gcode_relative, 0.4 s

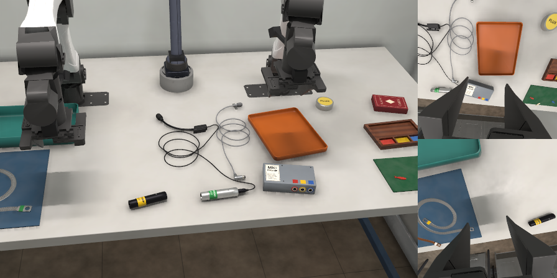R 397 -296 117, -1 2 -100, -1 100 2, 75. L 324 226 167, -2 3 -100, 3 100 2, 75. Camera 1312 -139 819, -78 15 -61, 15 99 4

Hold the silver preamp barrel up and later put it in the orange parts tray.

T1 G91 G1 X2.6 Y4.5 Z-1.3 A0.6 B-0.6 C1.6 S46.0
T2 G91 G1 X2.4 Y-0.9 Z-1.0 A-0.7 B-0.6 C-1.7 S42.0
